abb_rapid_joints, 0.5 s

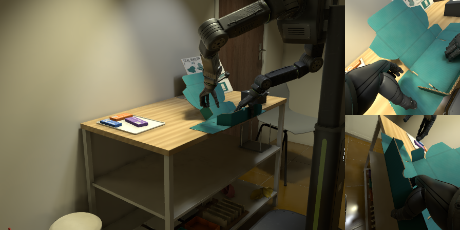R joints 7 26 -59 94 8 -44 21, 340 -29 816, -5 -5 -100, 75 66 -6, 59, tips 13 8 104, 17 82 104, 3 78 104, -10 71 102, -23 72 92. L joints 60 54 -107 105 38 -32 63, 412 179 910, -25 -14 -96, -93 33 19, 72, tips 13 3 105, 18 -81 105, 3 -81 105, -10 -83 102, -24 -83 89. Torso joints 917. Base. Camera -521 1587 1339, 62 -73 -27, -76 -64 -1
T_ROB_R: MoveAbsJ [7.3,25.6,-59.5,94.3,7.8,-44.5,20.9], vmax, fine, tool0;
T_ROB_R: g_MoveTo 58.9;
T_ROB_R: Set_thumb [13.1,8.3,104.3];
T_ROB_R: Set_index [17.3,81.6,104.4];
T_ROB_R: Set_middle [3.2,78.2,103.8];
T_ROB_R: Set_ring [-10.5,71.0,102.0];
T_ROB_R: Set_little [-23.4,72.2,91.6];
T_ROB_L: MoveAbsJ [59.7,54.5,-106.9,104.6,37.7,-31.8,63.3], vmax, fine, tool0;
T_ROB_L: g_MoveTo 71.5;
T_ROB_L: Set_thumb [13.1,2.8,104.6];
T_ROB_L: Set_index [17.9,-81.5,105.4];
T_ROB_L: Set_middle [3.3,-81.3,105.1];
T_ROB_L: Set_ring [-10.4,-82.5,101.7];
T_ROB_L: Set_little [-23.7,-82.5,88.7];
Set_torso [917.4];
Set_base [0.0,0.0,0.0];

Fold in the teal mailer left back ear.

T_ROB_R: MoveAbsJ [7.9,25.1,-60.1,92.9,9.0,-45.7,20.3], vmax, fine, tool0;
T_ROB_R: g_MoveTo 44.4;
T_ROB_R: Set_thumb [12.8,8.9,104.4];
T_ROB_R: Set_index [17.8,74.6,105.8];
T_ROB_R: Set_middle [3.6,76.3,104.8];
T_ROB_R: Set_ring [-10.5,70.8,102.0];
T_ROB_R: Set_little [-23.4,72.8,92.0];
T_ROB_L: MoveAbsJ [55.1,51.3,-105.6,118.9,18.1,-42.2,64.0], vmax, fine, tool0;
T_ROB_L: g_MoveTo 72.1;
T_ROB_L: Set_thumb [13.0,3.0,104.6];
T_ROB_L: Set_index [18.0,-81.5,105.3];
T_ROB_L: Set_middle [3.4,-81.4,105.1];
T_ROB_L: Set_ring [-10.4,-82.4,101.7];
T_ROB_L: Set_little [-22.9,-82.5,88.3];
Set_torso [916.4];
